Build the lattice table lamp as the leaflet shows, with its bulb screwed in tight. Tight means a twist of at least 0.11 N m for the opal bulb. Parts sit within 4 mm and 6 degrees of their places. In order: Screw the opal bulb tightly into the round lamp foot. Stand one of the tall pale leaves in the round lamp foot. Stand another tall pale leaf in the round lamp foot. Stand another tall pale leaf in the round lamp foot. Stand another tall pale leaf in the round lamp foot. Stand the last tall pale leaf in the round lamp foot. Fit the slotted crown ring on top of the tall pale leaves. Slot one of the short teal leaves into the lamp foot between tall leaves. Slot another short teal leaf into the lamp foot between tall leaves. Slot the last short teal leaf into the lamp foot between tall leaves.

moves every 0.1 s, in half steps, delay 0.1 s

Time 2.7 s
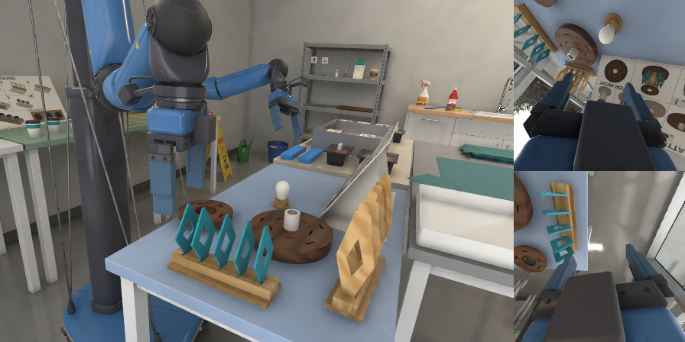C518 R477548356500600500480500402094e432515417 L531546492520578441572529563094e444519544

hold
R507504517500486500500 L508486507504510487500
R518510546500466500472 L521462518513528468500
R531518576500446500500 L530448525520544452500
R540524600500430500500 L531446527526554441500
R547526613500422500500 L531448527534558437500
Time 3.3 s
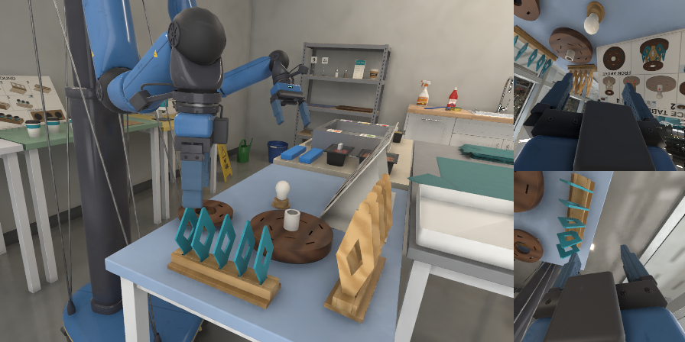C518 R483552371500600500518500402066e429517425 L536536496529578445592494540094e446519544

R548526615500422500500 L530450525537558439500
R546528615500424500500 L528450522541558440500
R546528615503426499500 L530450523545558441500
R548528615503428499500 L530448525550558445500
R548528615502432501500 L531448527553558448500
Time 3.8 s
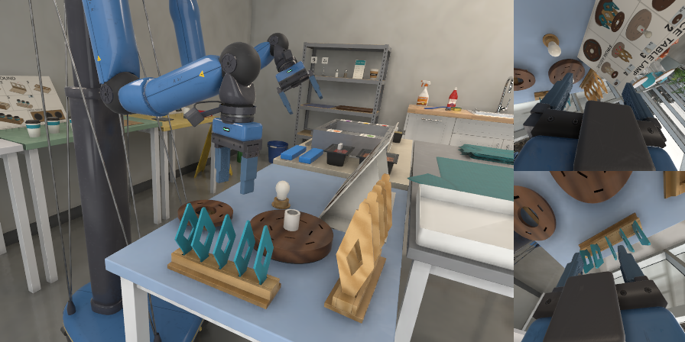C518 R497559403500600499579500438066e426519435 L545522503546577456576440475094e451518543

R550528616500436500500 L531448527556558453500
R550528616501440498500 L531446527559558457500
R548528615503446499500 L529448527562558460500
R548528615503450499500 L529448527563556462500
R548528615503452499500 L529446527566556467500
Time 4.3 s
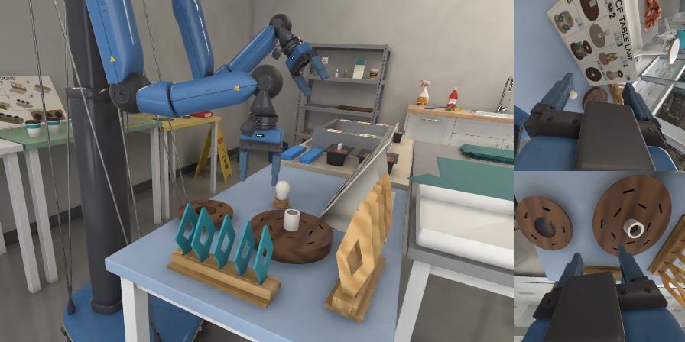C518 R510567434500600499599500489066e431518440 L553508511558576471519453414094e461516541

R550526616503456499500 L528446529566556472500
R550528616500460500500 L525454525558546477500
R550528616500460500500 L519466519543532485500
R545526610503460499500 L513476511526520492500
R540524600503460499500 L506488506514510496500
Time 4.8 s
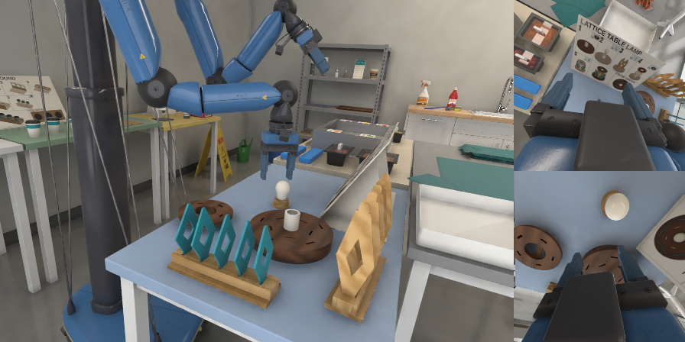C518 R523575465500600499596501529066e445514448 L559497516563576484478497402094e471512538

R531520576503462499500 L501494503
R520514547503468499500
R513508525501476498500 L498498499500500500500
R507504511501486498500
R503500503500494500500
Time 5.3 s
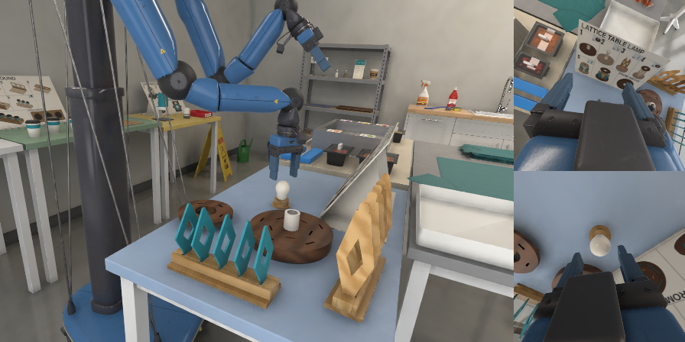C518 R528579478500600500584500554066e452510453 L559496517564576485477500403094e471512538

hold
L500500500
R500500500
hold
R500514500
R498534499503500499500
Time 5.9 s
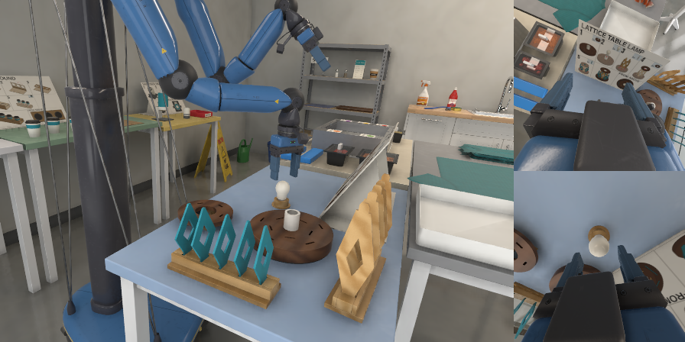C518 R528580478500600500584500554066e453510454 L559496517564576485477500403094e471512538

R500548500
R500554500
R500548500
R500538500500500500475
R500522500
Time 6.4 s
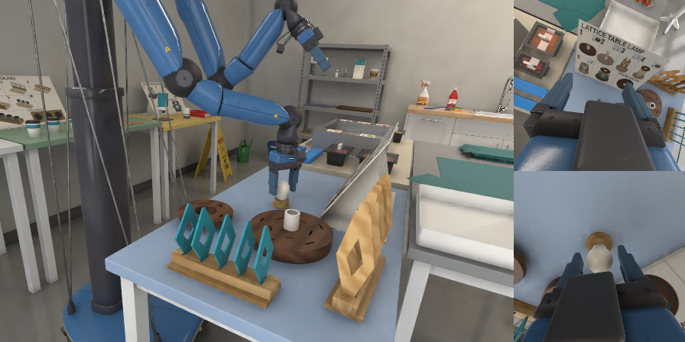C518 R528594478500600501584500554066e456508455 L559496517564576485477500403094e471512538

R500508500
R500500500
hold
hold
hold
R500486500500500500496
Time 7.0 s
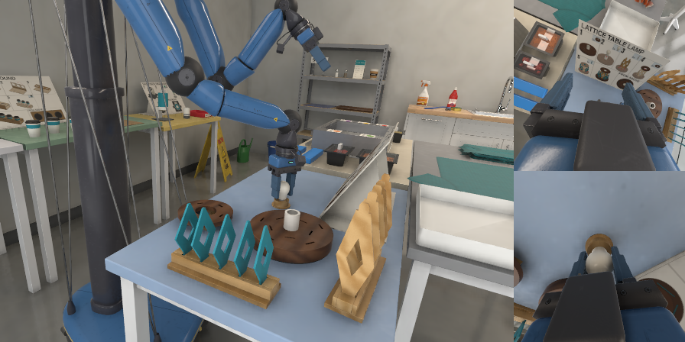C518 R528595478500600501584500554044e457508455 L559496517564576485477500403094e471512538

R500464500
R501456490500498500500
R502460475500494500500
R506456449500488500500
R510446419499480502500
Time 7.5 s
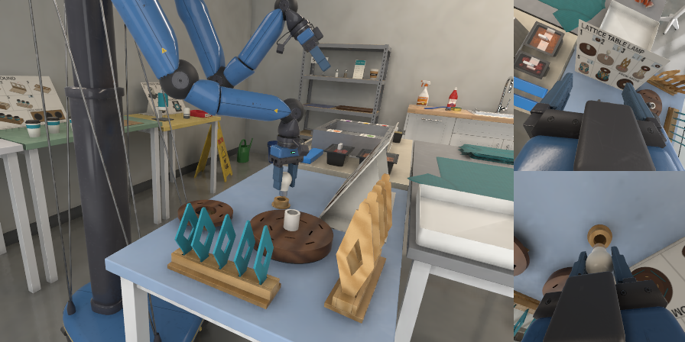C518 R529584472501600501581499558044e453510451 L559496517564576485477500403094e471512538

R512444396499474502500
R509452385498470499500
R503464379498464499500
R498476375497458501500
R496490387497458501500
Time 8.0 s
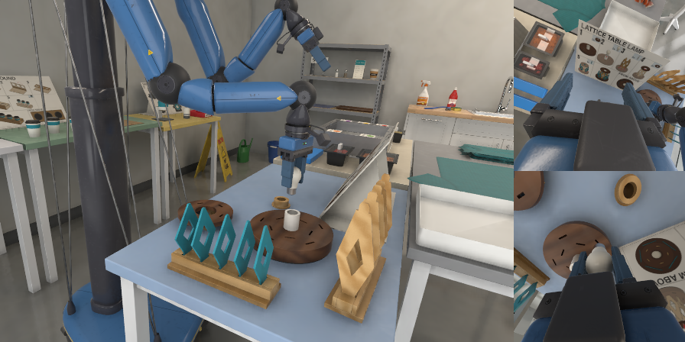C518 R530572441500600500559500581044e450512441 L559496517564576485477500403094e471512538

R496500406500462500500
R496506435500472500500
R499510466498484499500
R500512487498492499500
R499508496
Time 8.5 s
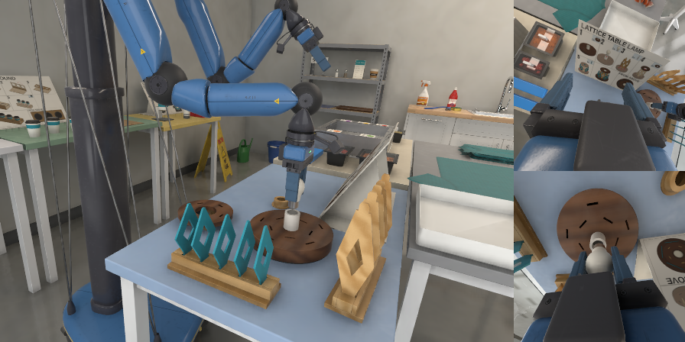C518 R530574425500600500539500592044e450512436 L559496517564576485477500403094e471512538

R499504497
hold
hold
hold
R500498500
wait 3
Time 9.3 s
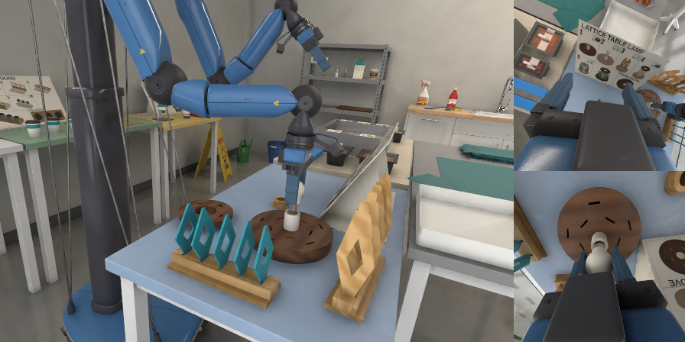C518 R530575425500600500539500592044e450512436 L559496517564576485477500403094e471512538

R500502500
R500504500
R500506500
R499510502
R499510502
R500510500
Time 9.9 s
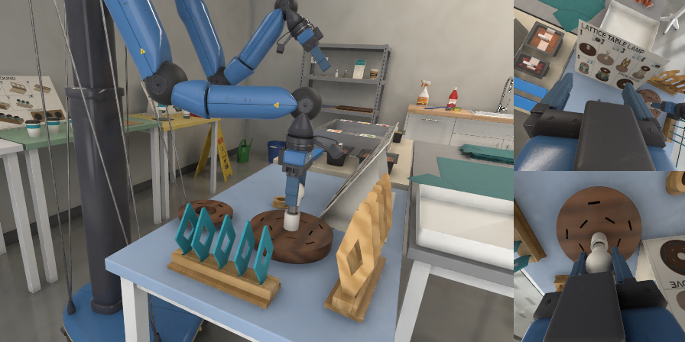C518 R530577425500600500539500592044e451512436 L559496517564576485477500403094e471512538

R500510500
R500510500
R500510500
hold
hold
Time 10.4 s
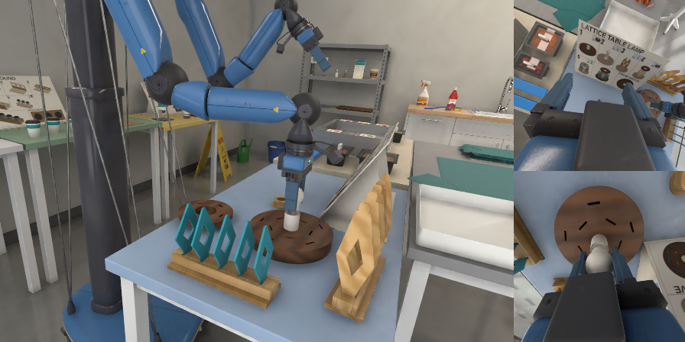C518 R530579425500600500539500592044e451512436 L559496517564576485477500403094e471512538

hold
hold
R500504500500544500500
R500504500500590500500
R500504500500608500500
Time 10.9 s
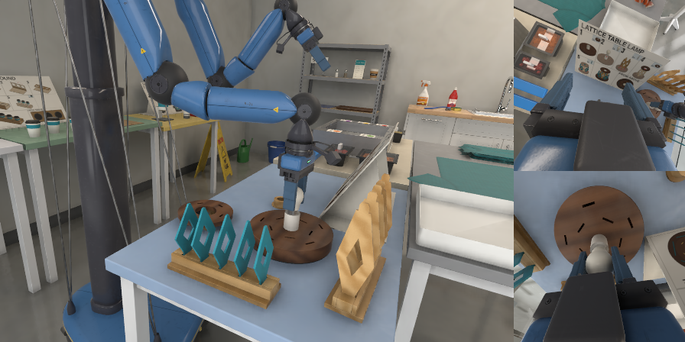C518 R530579425500600500567500574044e451512436 L559496517564576485477500403094e471512538

R500504500500610500500
R500504500500610500500
R500504500500610500500
R499504502500608500500
R499504502500608500500
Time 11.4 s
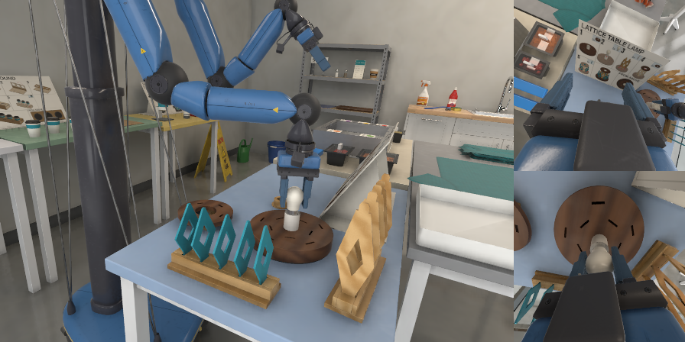C518 R530579425500600500598500481044e451512436 L559496517564576485477500403094e471512538

R500504500500610500500
R500504500500610500500
R502504501500610500500
R502504501500610500500
R502504501500610500500
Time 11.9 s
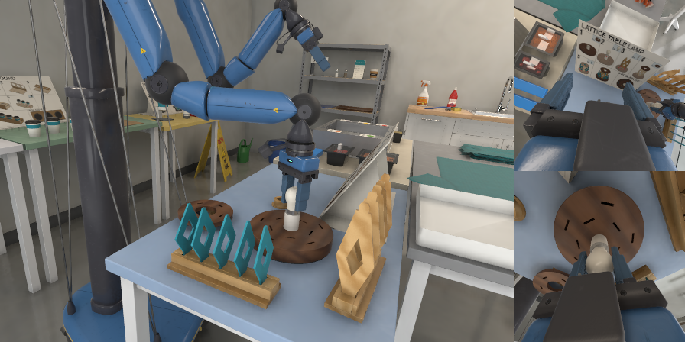C518 R530579425500600500534500406044e451512436 L559496517564576485477500403094e471512538

R500504500500608500500
R500504500500608500500
R502504501500610500500
R502504501500610500500
R502504501500610500500
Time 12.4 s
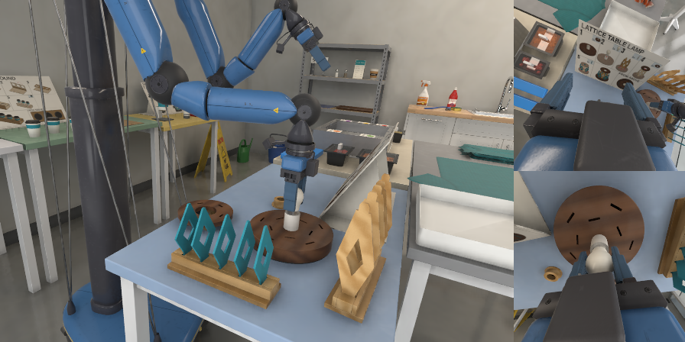C518 R530579425500600500437500422044e451512436 L559496517564576485477500403094e471512538

R500504500500610500500
R500504500500610500500
R500504500500610500500
R500504500500610500500
R500504500500608500500
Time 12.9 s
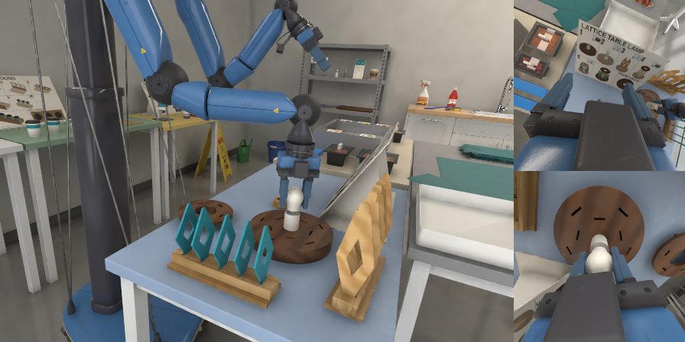C518 R530580425500600500401500514044e451512436 L559496517564576485477500403094e471512538

R500504500500608500500
R500504500500610500500
R500504500500610500500
R500504500500610500500
R500504500500602500510
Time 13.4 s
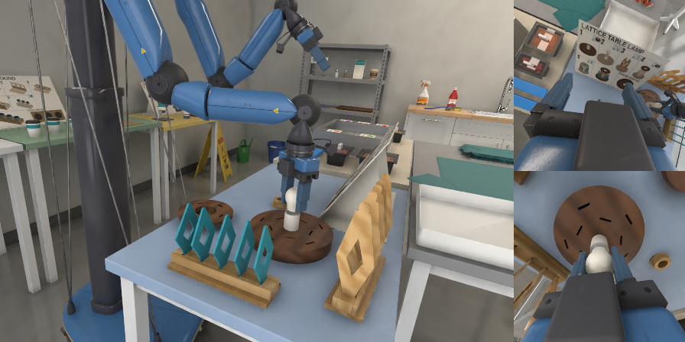C518 R530580425500600500461500592044e451512436 L559496517564576485477500403094e471512538

R500504500500564500500
hold
R500502500500504500500
R500500500500494500500
R500498500500456500500
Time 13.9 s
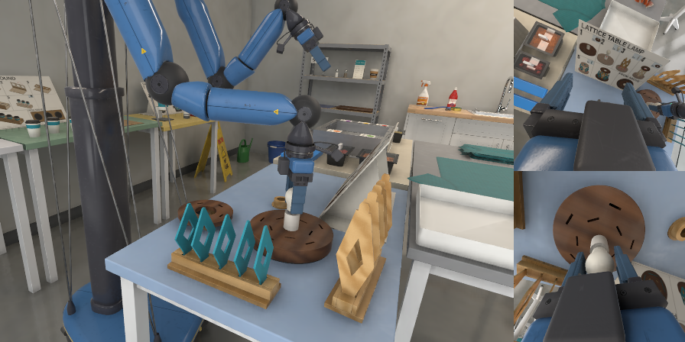C518 R530580425500600500487500599054e451512436 L560496517564576485477500403094e471512538

R499498502500414500500
R500498500500396500500
R500500500500394500500
R500500500500392500500
R500500500500392500500
